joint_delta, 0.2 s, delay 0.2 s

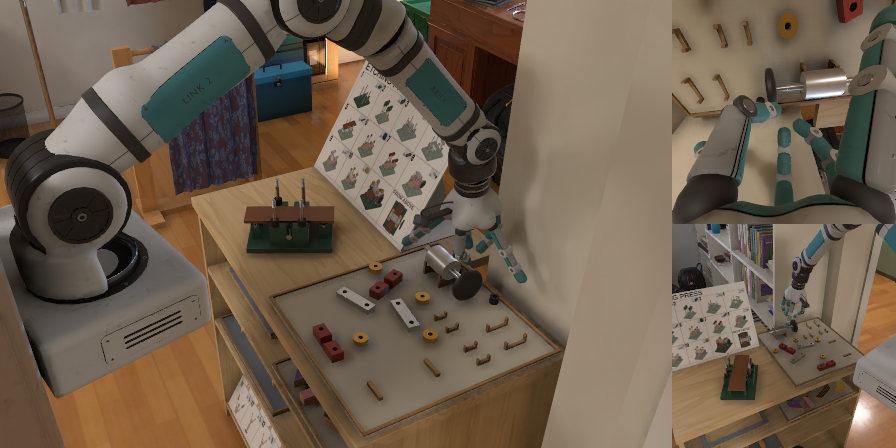R joints 9 53 85 7 33 -33, 706 -83 113, 18 4 -98, 93 32 18, 23, tips 0 -19 146, 111 -36 131, 11 16 146, -11 16 146, -107 -35 135. Torso joints 742. Base. Camera -127 -704 842, 53 64 -55, 77 -64 -1

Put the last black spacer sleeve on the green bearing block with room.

R542579413516502517501t500500500i501499499m501501500r500500500l497499497
